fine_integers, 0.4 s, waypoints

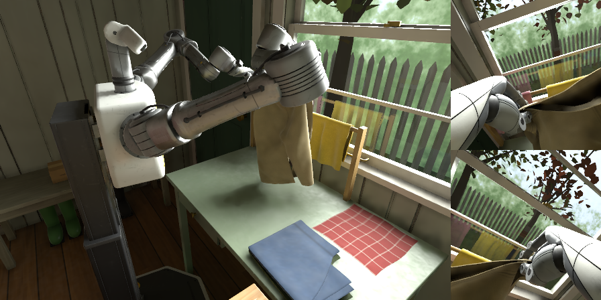R 672 -119 1368, 40 9 -91, 92 -1 40, 0, tips 19 51 131, 28 62 137, 5 58 135, -11 53 131. L 612 134 1257, 29 -24 -93, -91 -36 -20, 0, tips 20 -55 129, 22 -67 137, 5 -60 134, -11 -57 132. Base. Camera 13 -903 1598, 34 82 -46, 92 -40 -2
67217,-11933,136842,20185,20397,5093,0,1894,5128,13097,2770,6166,13669,498,5759,13468,-1133,5310,13141,61236,13367,125659,25013,-17607,5998,0,1965,-5466,12930,2206,-6697,13662,530,-5986,13381,-1096,-5688,13167,0,0,0

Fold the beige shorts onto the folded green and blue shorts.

66266,-13976,136048,19031,22136,5496,0,2197,8141,11288,1997,3511,12423,536,4674,12883,-1135,5396,13143,60542,15825,131475,24094,-20027,6049,0,2255,-7948,11421,2138,-3878,12449,577,-5092,12921,-1098,-5725,13168,15,-4,2
